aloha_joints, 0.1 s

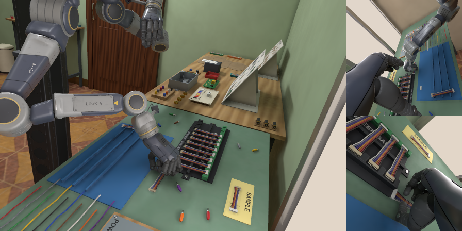R joints 87 44 -109 107 10 -66 46, 446 -301 -1, 0 -11 -99, 98 -22 2, 6, tips 18 32 107, 18 62 108, 7 45 69, -10 41 62, -21 40 56. L joints 41 67 -47 131 95 -85 4, 289 26 318, 5 -25 -97, -18 95 -26, 96, tips 15 12 123, 21 -106 124, 4 -106 125, -13 -107 122, -28 -104 102. Torso joints 583. Base. Camera 494 -889 490, -7 90 -44, 98 13 12
[0.715, 1.176, -0.829, 2.291, 1.660, -1.477, 0.077, 1.00, 0.015, 0.012, 0.123, 0.021, -0.106, 0.124, 0.004, -0.106, 0.125, -0.013, -0.107, 0.122, -0.028, -0.104, 0.102, 1.511, 0.767, -1.904, 1.867, 0.169, -1.146, 0.810, 0.06, 0.018, 0.032, 0.107, 0.018, 0.062, 0.108, 0.007, 0.045, 0.069, -0.010, 0.041, 0.062, -0.021, 0.040, 0.056, 0.583, 0.000, 0.000, 0.000]

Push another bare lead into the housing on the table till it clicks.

[0.715, 1.176, -0.829, 2.290, 1.660, -1.477, 0.077, 1.00, 0.015, 0.012, 0.123, 0.021, -0.106, 0.124, 0.004, -0.106, 0.125, -0.013, -0.107, 0.122, -0.028, -0.104, 0.102, 1.571, 0.779, -1.905, 1.856, 0.261, -1.055, 0.780, 0.06, 0.018, 0.032, 0.107, 0.018, 0.062, 0.108, 0.006, 0.044, 0.072, -0.010, 0.041, 0.064, -0.021, 0.039, 0.057, 0.583, 0.000, 0.000, 0.000]
